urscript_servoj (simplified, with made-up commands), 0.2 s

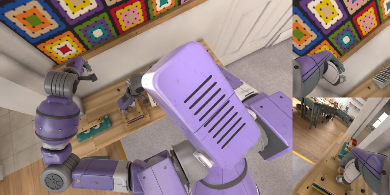R joints 102 -2 -88 81 82 -54 -8, 410 234 114, -3 0 -100, 1 100 0, 21, tips 14 28 124, 24 63 125, 6 64 125, -10 43 56. L joints 125 69 -65 109 77 -82 33, 528 297 399, 17 0 -98, -98 9 -17, 11, tips 14 -34 124, 23 -60 125, 7 -60 125, -10 -40 66. Torso joints 426. Base. Camera 108 123 926, 37 0 -93, -40 -90 -16
right: servoj([1.7795, -0.0350, -1.5280, 1.4223, 1.4276, -0.9472, -0.1405])
right: rq_move(200)
right: set_thumb([0.014, 0.028, 0.124])
right: set_index([0.024, 0.063, 0.125])
right: set_middle([0.006, 0.064, 0.125])
right: set_ring([-0.010, 0.043, 0.056])
left: servoj([2.1837, 1.2005, -1.1279, 1.8974, 1.3395, -1.4347, 0.5803])
left: rq_move(225)
left: set_thumb([0.014, -0.034, 0.124])
left: set_index([0.023, -0.060, 0.125])
left: set_middle([0.007, -0.060, 0.125])
left: set_ring([-0.010, -0.040, 0.066])
set_torso([0.426])
set_base([0.000, 0.000, 0.0000])

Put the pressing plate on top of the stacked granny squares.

right: servoj([1.7784, -0.0353, -1.5289, 1.4212, 1.4268, -0.9464, -0.1414])
right: rq_move(159)
right: set_thumb([0.014, 0.018, 0.124])
right: set_index([0.024, 0.075, 0.125])
right: set_middle([0.006, 0.074, 0.125])
right: set_ring([-0.010, 0.041, 0.060])
left: rq_move(226)
left: set_middle([0.007, -0.059, 0.125])
left: set_ring([-0.010, -0.041, 0.065])
